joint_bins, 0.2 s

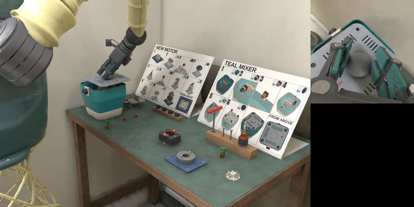R joints 134 -5 33 109 39 -36 52, 567 214 1008, -31 58 -75, 86 51 4, 47. Torso joints 681. Camera -146 -1010 1383, 59 73 -35, 78 -63 0

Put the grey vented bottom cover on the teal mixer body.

130 124 134 132 130 141 126 87 128
